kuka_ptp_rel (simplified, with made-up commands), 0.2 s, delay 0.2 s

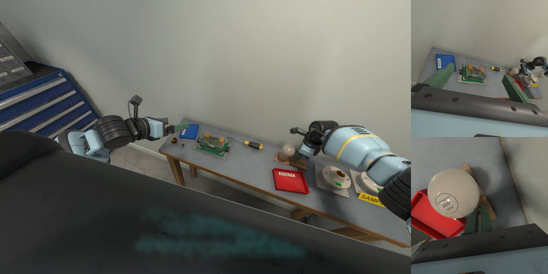R joints 76 27 -88 44 -97 72 -49, 578 -315 45, -1 0 -100, 92 -38 0, 8. L joints 8 56 -8 140 38 -52 -136, 419 246 280, 80 -39 -44, -30 -91 27, 110. Torso joints 520. Base. Camera 83 22 641, 63 19 -75, 29 -96 0

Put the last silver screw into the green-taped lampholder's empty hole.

R: PTP_REL {A1 2.08, A2 5.29, A3 -2.41, A4 5.79, A5 2.16, A6 0.23, A7 -14.35}
R: GRIP(0.0)
L: PTP_REL {A1 -0.01, A2 0.05, A3 0.08, A4 0.01, A5 0.06, A6 0.05, A7 0.00}
